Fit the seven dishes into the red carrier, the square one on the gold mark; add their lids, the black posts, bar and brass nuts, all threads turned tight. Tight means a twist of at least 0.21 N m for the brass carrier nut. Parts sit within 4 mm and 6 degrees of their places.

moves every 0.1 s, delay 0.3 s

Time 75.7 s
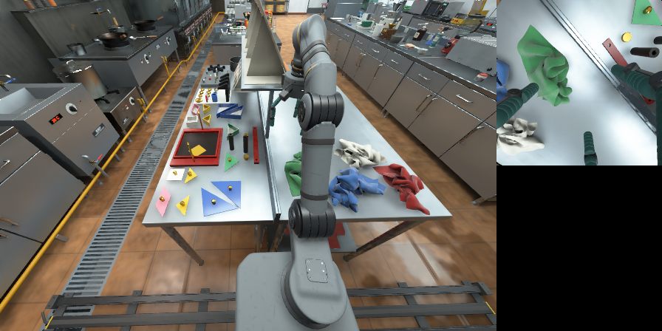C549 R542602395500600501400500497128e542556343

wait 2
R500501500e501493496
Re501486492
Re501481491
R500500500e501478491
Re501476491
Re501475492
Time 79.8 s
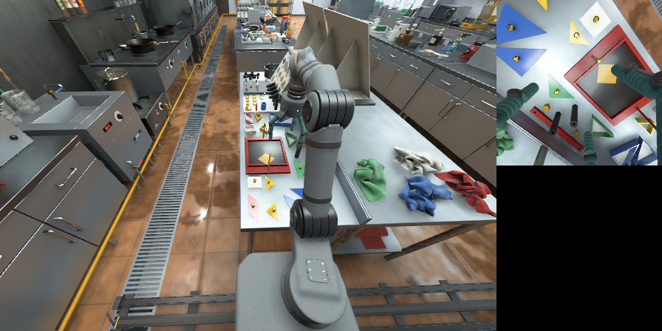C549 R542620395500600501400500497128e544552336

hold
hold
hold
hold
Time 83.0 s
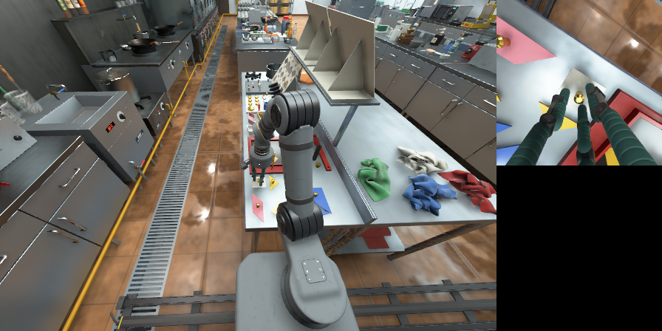C549 R512668375499600500403499524033e524552335

hold
hold
hold
hold
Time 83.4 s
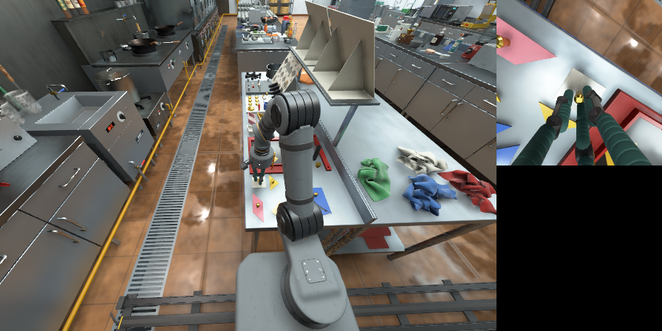C549 R512668375500600501403499524017e524552334

hold
R500498500
R501485500
R505471500
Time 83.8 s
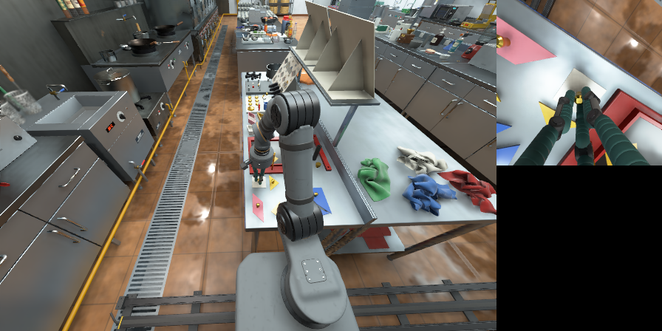C549 R512668375500600501403499524015e524552334

R519461501
R535459502
R550468503
R558480503
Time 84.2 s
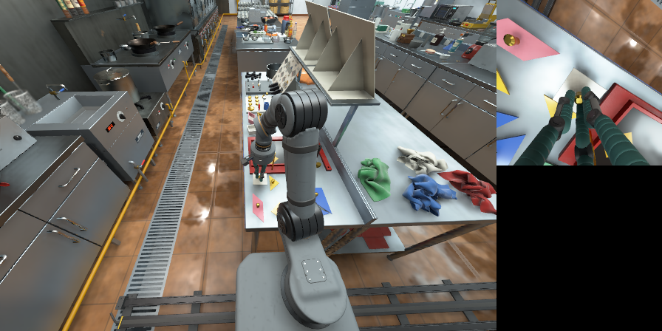C549 R514659375499600501403499524015e526550331

R562490504
R563497504
R564502504
R563506503
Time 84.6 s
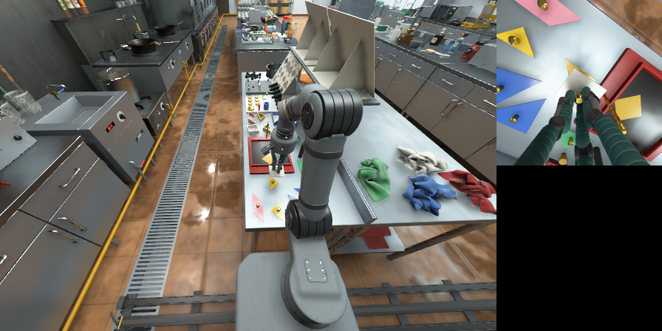C549 R536647376499600501403499524015e538546323

R562509503
R562511504
R561514504
R561517503500500500500
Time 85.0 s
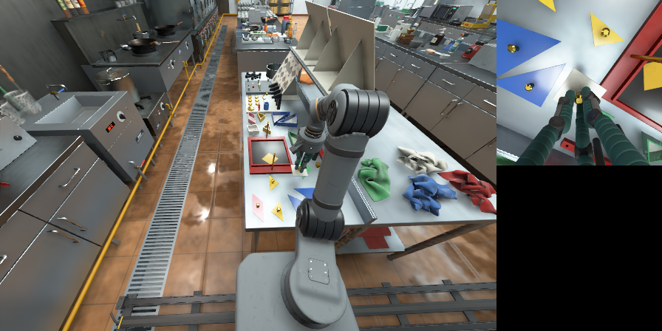C549 R563648377499600500403499524015e552547325

R559520503
R555521503
R543519502
R529514501
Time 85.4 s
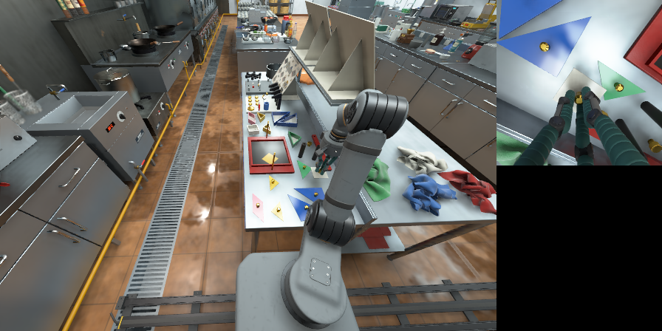C549 R589655378499600499403499524015e568552331

R514507501
hold
hold
hold
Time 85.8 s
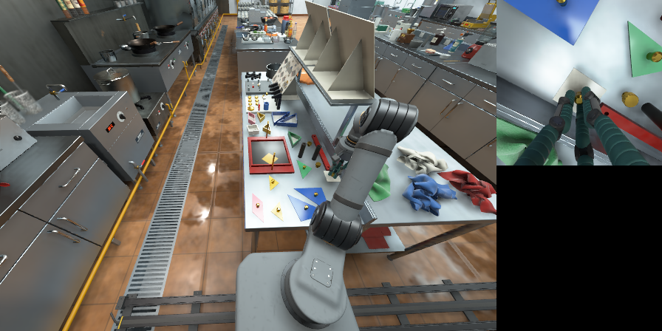C549 R606662379499600500403499524015e581559335

R499503501500497499500
R498507501501495499500
R498510501501496500500
R499511500
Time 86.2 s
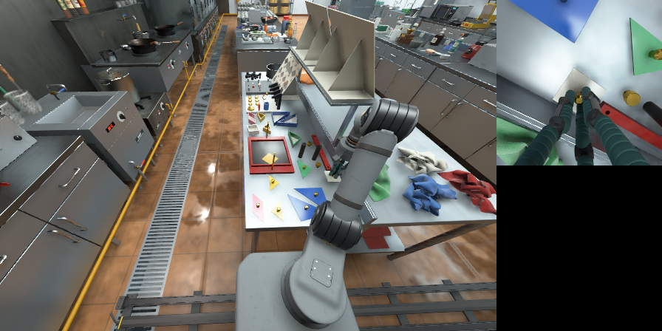C549 R606662379500600500403500523015e581559335

R500510500
R500506500
R500502500
hold
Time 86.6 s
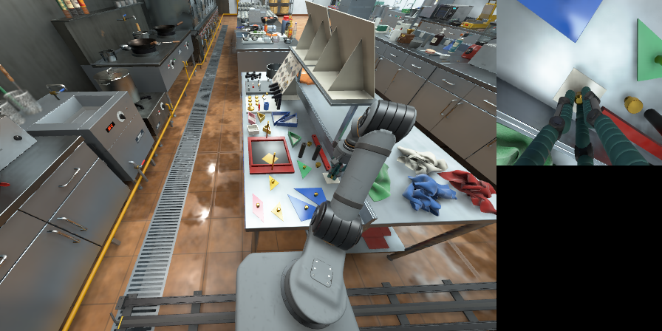C549 R606667379500600501402500519015e581560336

hold
R500502500500500500518
hold
hold
hold
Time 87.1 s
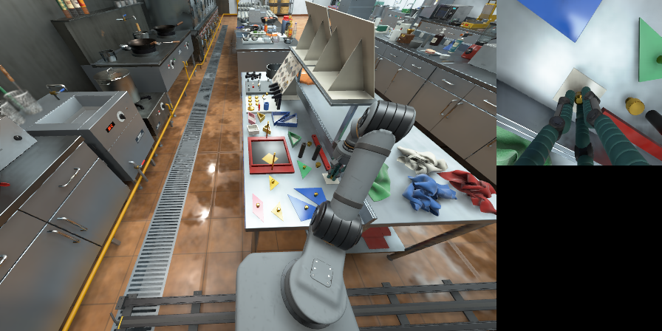C549 R606668379500600501402500519015e582560337

hold
hold
R499492500
R497478500
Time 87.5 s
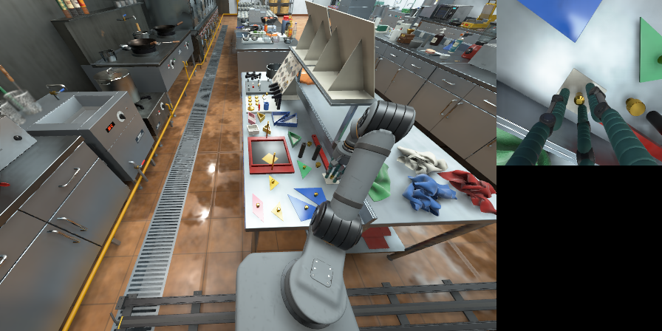C549 R606668379500600501402500519033e582560337

R483471498500501500500
R459476496499504500500
R441485495499507499500
R435492495499508499500
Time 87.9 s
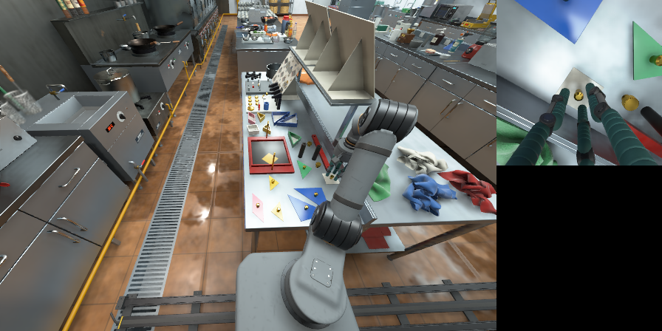C549 R605662379500600501402500519033e580559335

R436496494499509500500
R435498494499510501500
R435499494499510501500
R435500494499510500500
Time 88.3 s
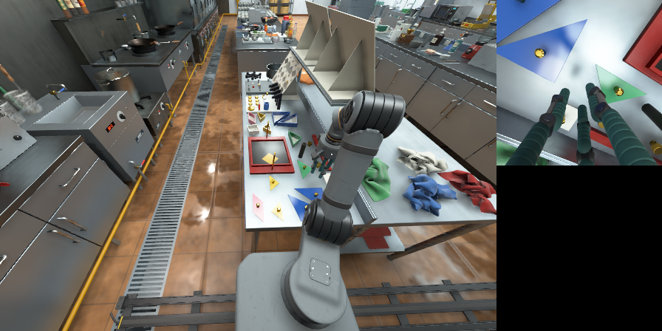C549 R580656377501600501404501529033e565551330

R436502494499510500500
R436504494500510501500
R445506495500508501500
R459507496
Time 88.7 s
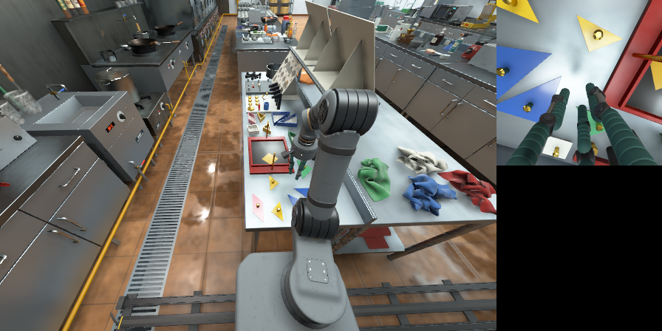C549 R552656375501600500410501543033e549548327

R476506498500502501500
R491503499
hold
hold
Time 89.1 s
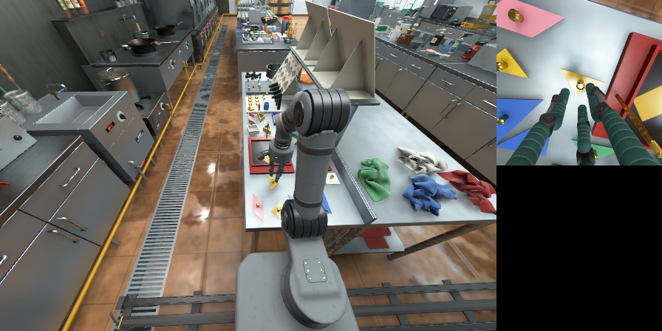C549 R531658373501600500414501551033e536548327

R500500501
R500506501
R500517501
R500522500
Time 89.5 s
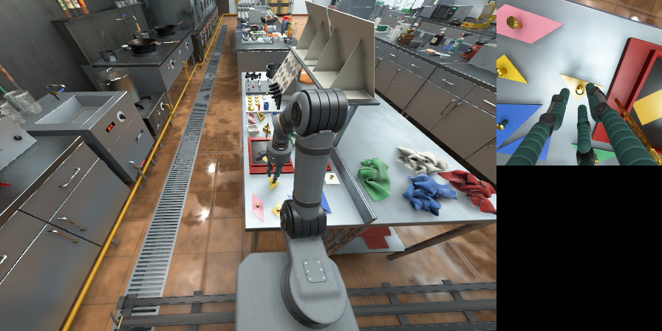C549 R530659373500600500414500552033e534548327

R500518500
R500510500500500500500
hold
hold
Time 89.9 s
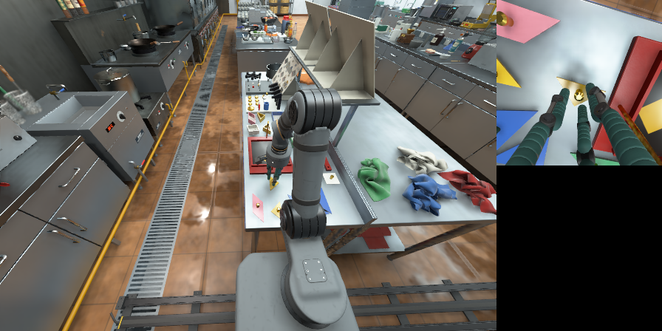C549 R530666373500600500414500552033e534550331

hold
R500500500500500500474
hold
hold
hold
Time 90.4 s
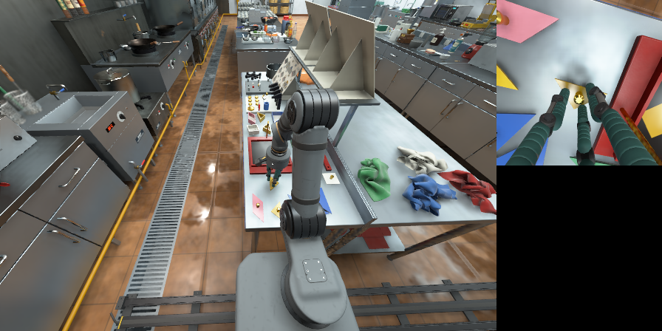C549 R530667373500600500414500552033e533551333

hold
hold
hold
hold
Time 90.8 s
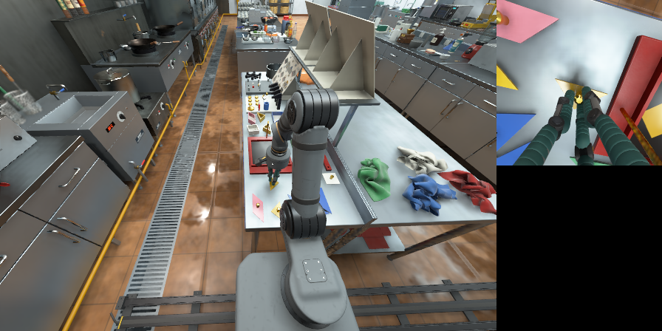C549 R530667373500600500414500552016e533551333

R501498500
R507486501
R516475501
R535474500500499500500
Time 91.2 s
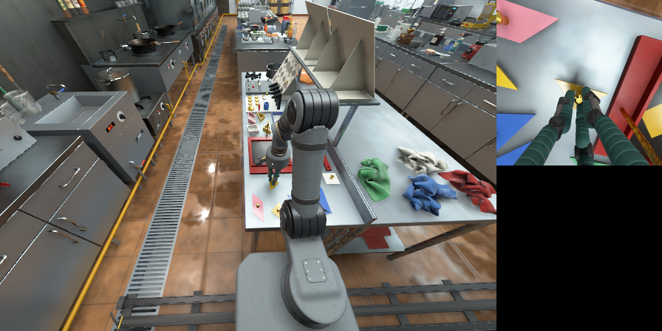C549 R530667373500600500414500552015e533551333

R554480498
R564487495499499501500
R567492491499499500500
R566496487
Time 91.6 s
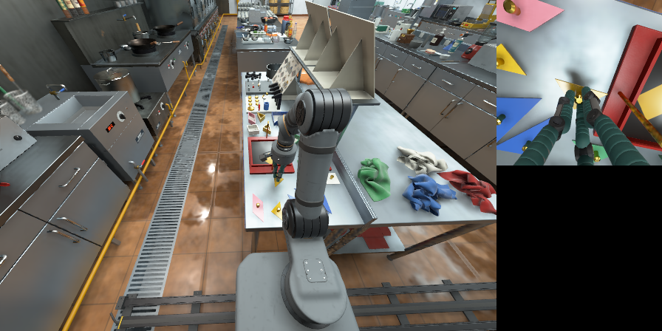C549 R538659373501600501414500551015e539548328

R564498483500498499500
R563501479
R561504476
R559507472499499499500
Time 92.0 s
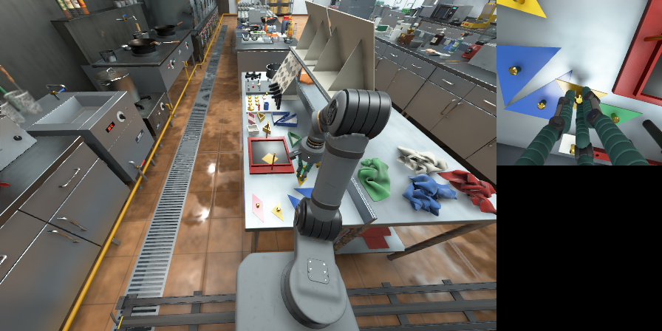C549 R565655369500600500413500550015e554547323

R554511471
R540515476500499499500
R526515484
R512509493
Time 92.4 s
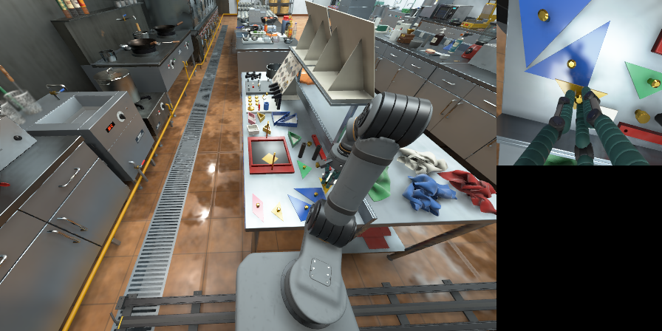C549 R592657359500600500412500548015e569547319

R503503498
hold
R500500500500500500500
hold
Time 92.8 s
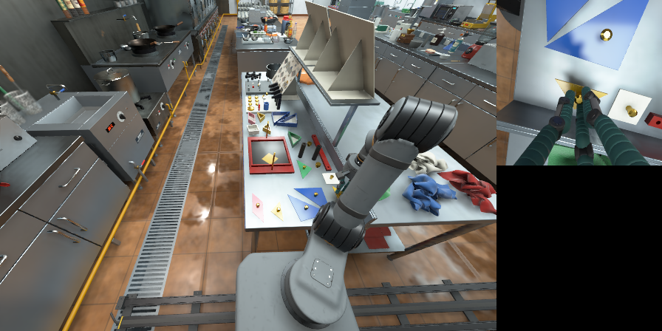C549 R604662351500600500412501547015e577549318

hold
R499503500
R499506499500501500500
R500510499
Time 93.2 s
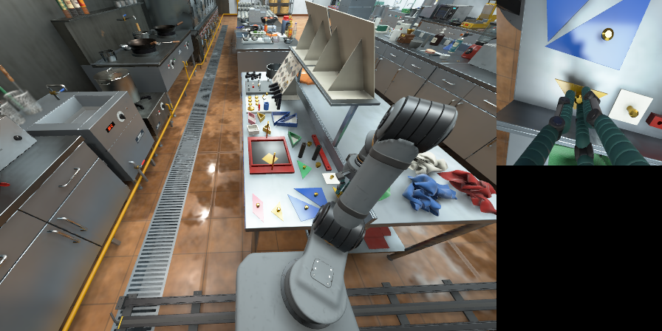C549 R605662351501600499412501547015e577549318

R500511500
R500509500
R500506500
hold
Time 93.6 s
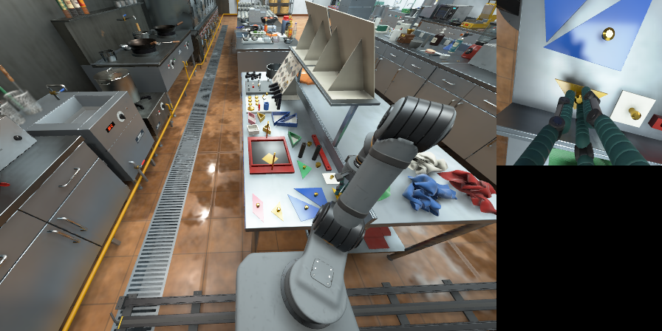C549 R605665351501600499412501548015e578549319

hold
R500501500500500500518
hold
hold
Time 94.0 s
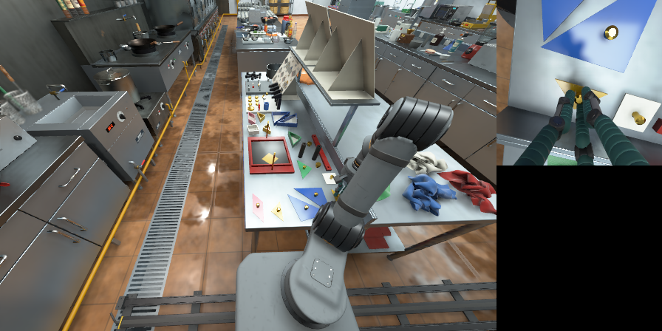C549 R605667351501600499412501548015e580550321

hold
hold
hold
R499497500
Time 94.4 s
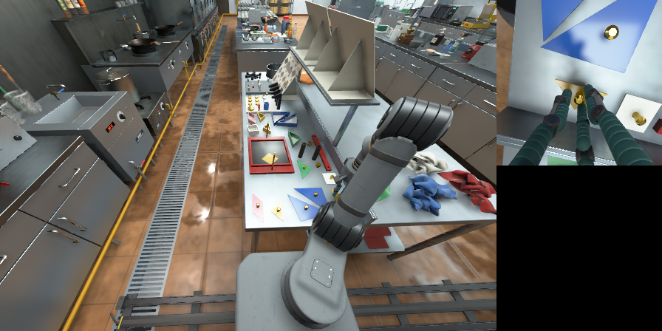C549 R605668351501600499412501548030e580550321

R497485501
R492471502
R477462506
R461459513
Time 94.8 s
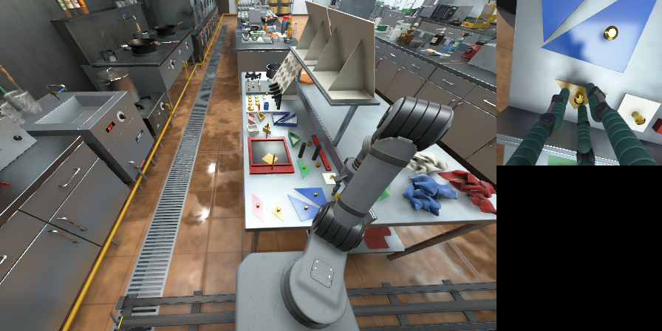C549 R604667351501600499412501548033e579550320

R451461520
R448466524
R447471527
R446474529
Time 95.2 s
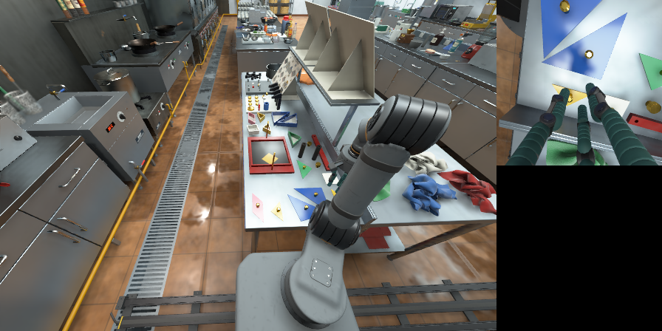C549 R593650355501600500412501548033e568546313

R446477531
R445481533500499501500
R445484535
R445487536
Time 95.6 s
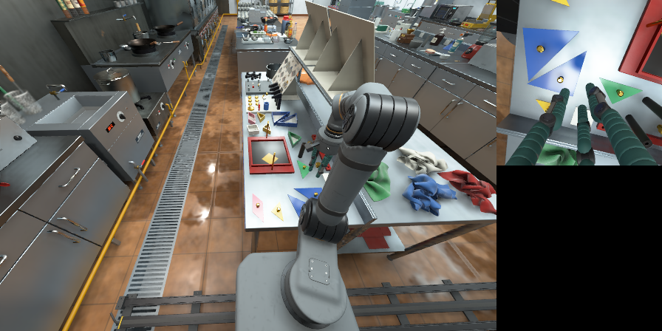C549 R570638367501600500412501548033e555544313

R445492536
R447496535
R458502528
R470506520
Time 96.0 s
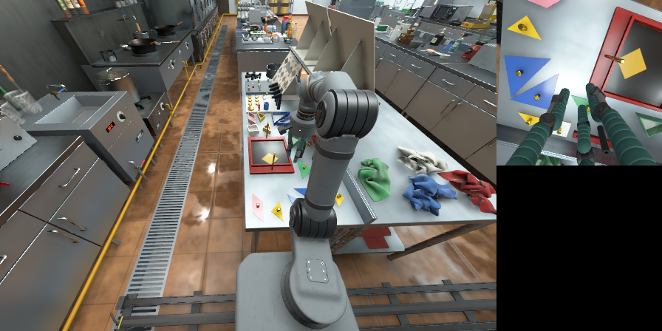C549 R547631382501600500412501547033e545546323

R485504511
hold
R500500501
hold
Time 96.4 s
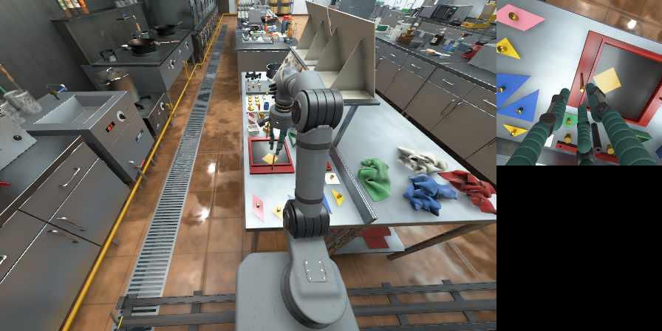C549 R531632392500600499412501547033e536551334

hold
hold
R500513499
R500526499
R500532500
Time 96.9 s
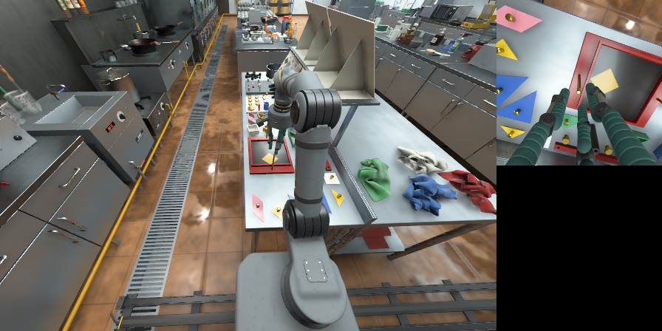C549 R531632393500600500412500547033e536551335

R500531500
R500525499
R500518500
R500510500
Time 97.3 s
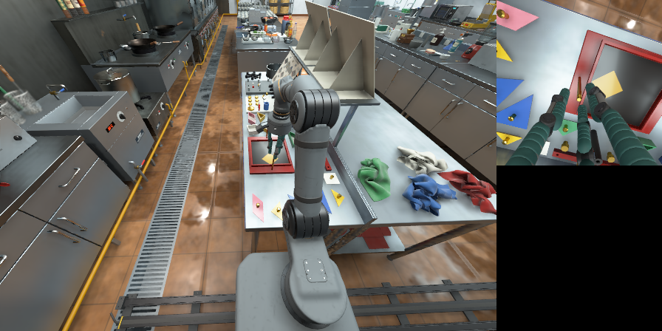C549 R531641393500600500412500547033e535552336

hold
hold
hold
R500500500500500500467
